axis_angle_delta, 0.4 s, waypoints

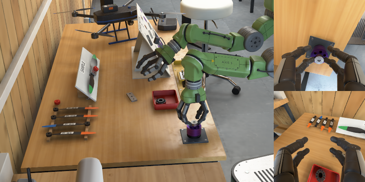R 660 -157 179, 83 9 -55, 11 -99 0, 60, tips 18 -38 147, 18 38 147, -18 38 147, -18 -38 147. L 544 98 67, 1 0 -100, -100 -3 -1, 42, tips 19 28 146, 18 -30 147, -18 -19 146, -18 19 146. Base. Camera 1106 1453 994, -22 -85 -48, -96 27 -4

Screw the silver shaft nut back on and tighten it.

right position: 0.0 0.0 0.0; gripper: 6.0; thumb: 0.0 0.0 0.0; index: 0.0 0.0 0.0; middle: 0.0 0.0 0.0; ring: 0.0 0.0 0.0
left position: -1.5 0.8 -0.1; rotation: 0.00 0.01 -1.00 55.6; gripper: 4.2; middle: 0.0 1.2 -0.4; ring: 0.0 -1.2 -0.4
base: 0.0 0.0 0.0
